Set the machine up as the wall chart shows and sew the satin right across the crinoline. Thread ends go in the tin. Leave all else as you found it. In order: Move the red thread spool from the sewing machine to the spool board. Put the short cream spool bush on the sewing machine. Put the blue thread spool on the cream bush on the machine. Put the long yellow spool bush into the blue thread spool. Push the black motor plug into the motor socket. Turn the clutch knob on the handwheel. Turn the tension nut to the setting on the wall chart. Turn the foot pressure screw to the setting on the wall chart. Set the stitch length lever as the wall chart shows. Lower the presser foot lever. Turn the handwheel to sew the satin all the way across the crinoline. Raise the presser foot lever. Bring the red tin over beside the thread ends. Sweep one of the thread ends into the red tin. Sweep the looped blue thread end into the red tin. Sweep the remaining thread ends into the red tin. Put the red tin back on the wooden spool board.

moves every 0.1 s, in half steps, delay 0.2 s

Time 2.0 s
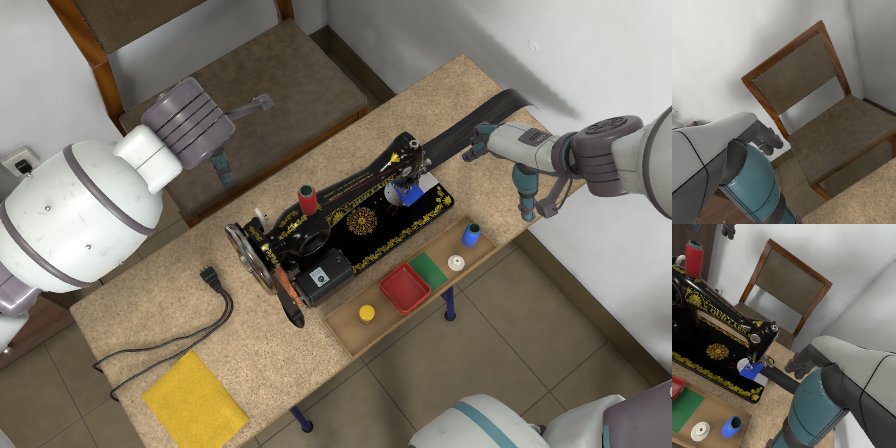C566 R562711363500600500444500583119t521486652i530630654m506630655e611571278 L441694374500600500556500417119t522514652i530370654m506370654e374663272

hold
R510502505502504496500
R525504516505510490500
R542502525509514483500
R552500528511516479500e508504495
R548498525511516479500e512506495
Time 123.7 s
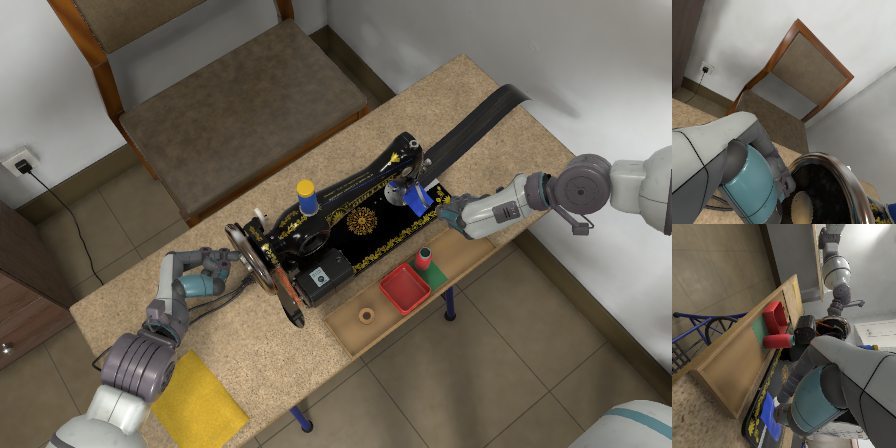C566 R548741368458571557418498443000t521546653i525570655m509555592e686657316 L448730337576537553564471429000t530446600i528453648m508446593e393711178

L550420458i499497501
L525400494e483460516
L491406540
L467436573i500501500
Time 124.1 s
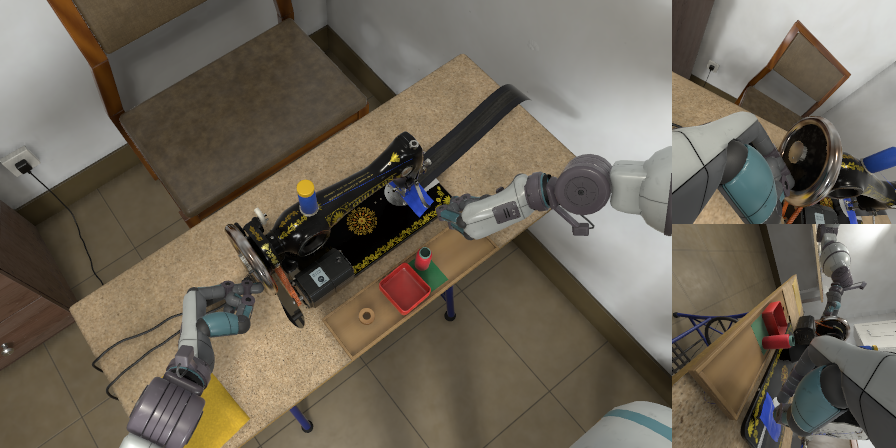C566 R548741368458570557418498443000t521546653i525570655m509555592e686657316 L459725322575537554565471430000t530446600i527448650m508446593e394711167

L455488587
L457536583i499500500e504516560
L478582554i499498501e512532535
L505606518i499496502e517544506
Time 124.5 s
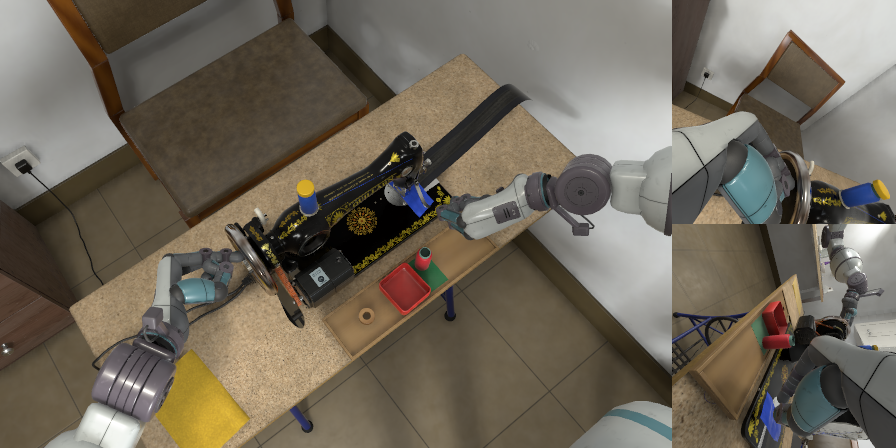C566 R548741368458571557418498443000t521546653i525570655m509555592e686657316 L452711331575538554565471429000t530446600i528450649m508446593e391705178

L538598472
L564566438i499495502
L576512423i499496502
L571462428i499496502
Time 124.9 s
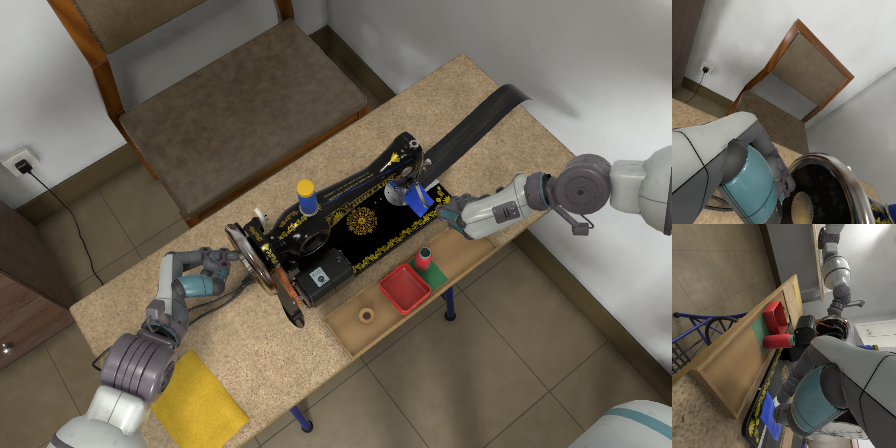C566 R548741368458571557418498443000t521546653i525570655m509555592e686657316 L447728339576537553564471429000t530446600i528453648m508446593e394712178

L549422459e489470486
L524402496
L491406540
L467434571
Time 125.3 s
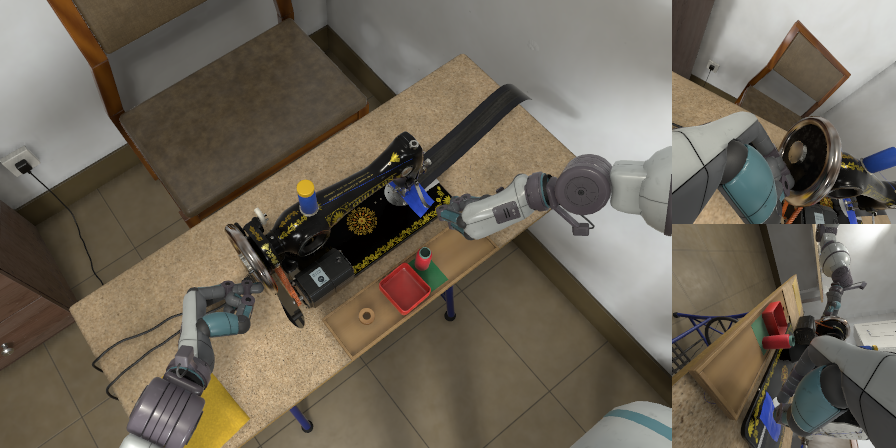C566 R548741368458570557418498443000t521546653i525570655m509555592e686657316 L459725322575538554565471430000t530446600i527447650m508446593e394711167

L455486587i500499500e494496571
L457536583i500499500e503514562
L478580554e512534535
L503606517e518546504
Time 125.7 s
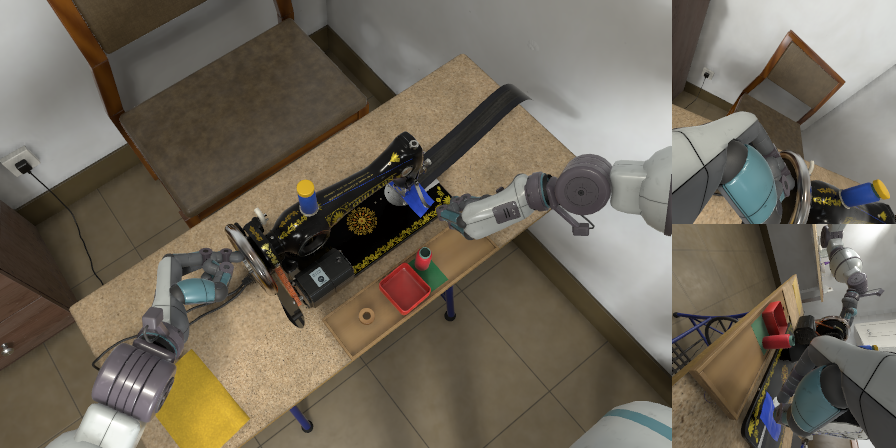C566 R548741368458571557418498443000t521546653i525570655m509555592e686657316 L451712334576538553564471429000t530446600i528451648m508446593e391706178

L536598471
L561566439
L574512423
L571464428i499496502e502492454
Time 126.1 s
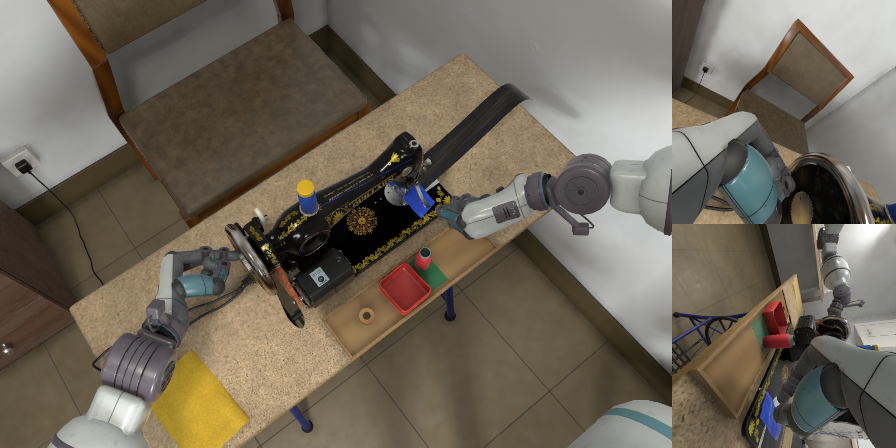C566 R548741368458571557418498443000t521546653i525570655m509555592e686657316 L448730337576537553564471429000t530446600i528452647m508446593e394713178

L550422458i499498501
L523400494
L490406539i500501500
L467434573i500502500e483474570
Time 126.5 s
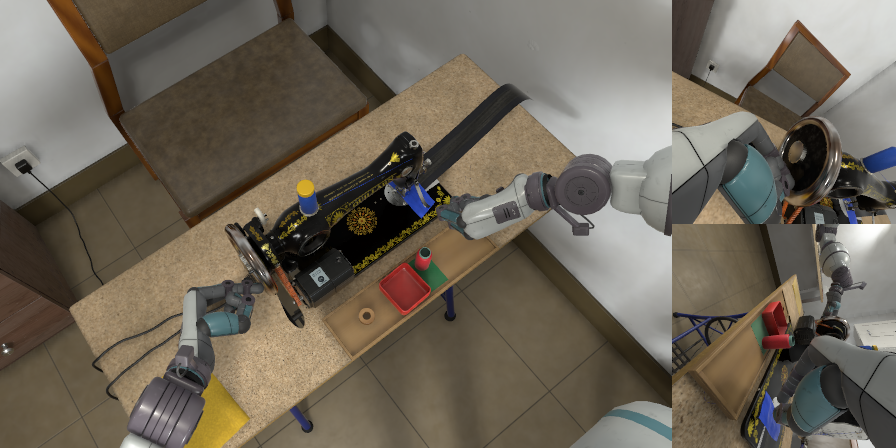C566 R548741368458570557418498443000t521546653i525570655m509555592e686657316 L459725322575537554565471430000t530446600i527449649m508446593e395712167

L455486587i500502500
L457536583
L478582554
L505606518e518544504
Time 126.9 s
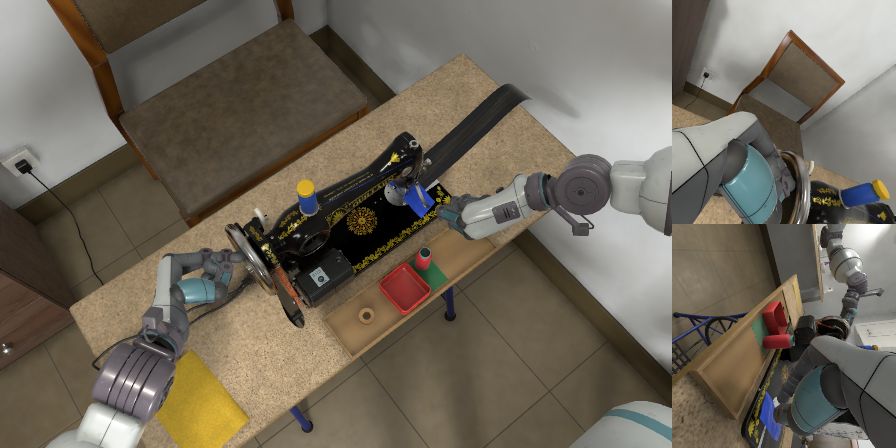C566 R548741368458571557418498443000t521546653i525570655m509555592e686657316 L451712334576537554564471429000t530446600i528453648m508446593e392707178

L538598472i499498501
L564566438
L576512423499500502500i499498501
L573462429i499497501e501492456
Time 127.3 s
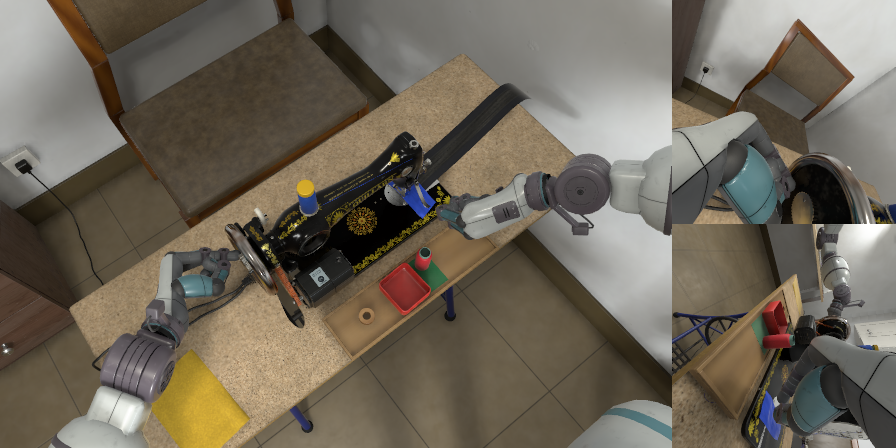C566 R548741368458571557418498443000t521546653i525570655m509555592e686657316 L448730337576537553564471429000t529447600i528451649m508446593e395714178

L551422460e489472486
L524400496e482464518
L492408539e482468549
L467434571e486478569
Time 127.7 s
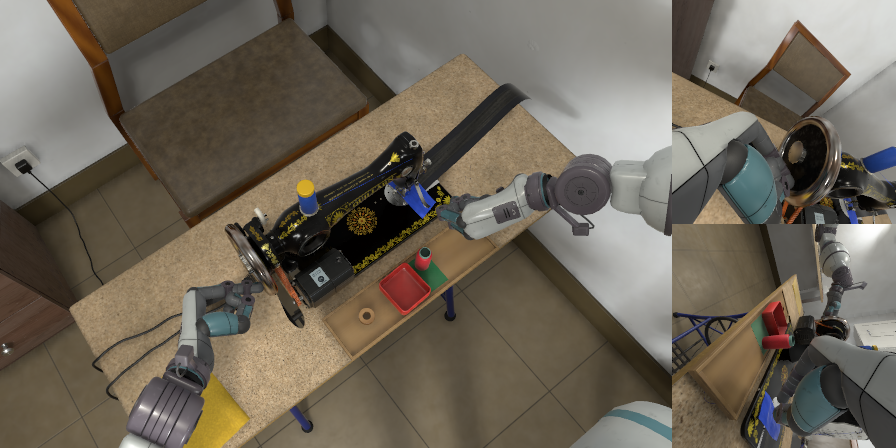C566 R548741368458570557418498443000t521546653i525570655m509555592e686657316 L459725322575538554565471430000t530446600i527448650m508446593e395713167

L455486587e496500572
L457536583e506520561
L478580554e514536531
L505606518e519546503
